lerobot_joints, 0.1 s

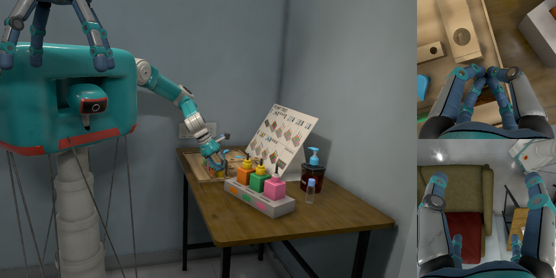R joints 110 63 -83 71 -68 106 123, 512 -319 1216, 0 0 -100, 0 100 0, 126, tips 0 -73 123, 72 0 123, 0 72 123, -72 0 123. L joints -4 69 -28 129 -159 75 38, 335 442 798, 43 27 -86, 89 -30 35, 7, tips 0 11 123, 11 0 123, 0 -10 123, -8 0 122. Torso joints 458. Base. Camera 895 -562 1222, -51 82 -26, 84 53 3
{"right_j1.pos": 110.5, "right_j2.pos": 63.4, "right_j3.pos": -82.5, "right_j4.pos": 70.9, "right_j5.pos": -67.9, "right_j6.pos": 105.9, "right_j7.pos": 122.9, "right_grip.pos": 100, "right_thumb_x.pos": 0.0, "right_thumb_y.pos": -72.6, "right_thumb_z.pos": 123.2, "right_index_x.pos": 72.4, "right_index_y.pos": 0.0, "right_index_z.pos": 123.3, "right_middle_x.pos": 0.0, "right_middle_y.pos": 72.4, "right_middle_z.pos": 123.3, "right_ring_x.pos": -72.4, "right_ring_y.pos": 0.0, "right_ring_z.pos": 123.3, "left_j1.pos": -4.4, "left_j2.pos": 69.0, "left_j3.pos": -28.0, "left_j4.pos": 129.4, "left_j5.pos": -159.0, "left_j6.pos": 75.1, "left_j7.pos": 38.2, "left_grip.pos": 6, "left_thumb_x.pos": 0.0, "left_thumb_y.pos": 10.6, "left_thumb_z.pos": 123.0, "left_index_x.pos": 11.2, "left_index_y.pos": 0.0, "left_index_z.pos": 122.9, "left_middle_x.pos": 0.0, "left_middle_y.pos": -10.1, "left_middle_z.pos": 122.8, "left_ring_x.pos": -8.3, "left_ring_y.pos": 0.0, "left_ring_z.pos": 121.8, "t1.pos": 458.2, "forward.pos": 0.0, "left.pos": 0.0, "turn_left.pos": 0.0}

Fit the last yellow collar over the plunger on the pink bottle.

{"right_j1.pos": 110.5, "right_j2.pos": 63.3, "right_j3.pos": -82.5, "right_j4.pos": 70.9, "right_j5.pos": -67.9, "right_j6.pos": 105.9, "right_j7.pos": 122.9, "right_grip.pos": 100, "right_thumb_x.pos": 0.0, "right_thumb_y.pos": -72.5, "right_thumb_z.pos": 123.2, "right_index_x.pos": 72.3, "right_index_y.pos": 0.0, "right_index_z.pos": 123.3, "right_middle_x.pos": 0.0, "right_middle_y.pos": 72.3, "right_middle_z.pos": 123.3, "right_ring_x.pos": -72.3, "right_ring_y.pos": 0.0, "right_ring_z.pos": 123.3, "left_j1.pos": -6.5, "left_j2.pos": 70.7, "left_j3.pos": -26.8, "left_j4.pos": 129.2, "left_j5.pos": -158.6, "left_j6.pos": 72.9, "left_j7.pos": 38.4, "left_grip.pos": 6, "left_thumb_x.pos": 0.0, "left_thumb_y.pos": 10.5, "left_thumb_z.pos": 123.0, "left_index_x.pos": 10.8, "left_index_y.pos": 0.0, "left_index_z.pos": 122.5, "left_middle_x.pos": 0.0, "left_middle_y.pos": -10.9, "left_middle_z.pos": 123.4, "left_ring_x.pos": -14.2, "left_ring_y.pos": 0.0, "left_ring_z.pos": 124.8, "t1.pos": 458.1, "forward.pos": -0.2, "left.pos": 0.0, "turn_left.pos": 0.0}
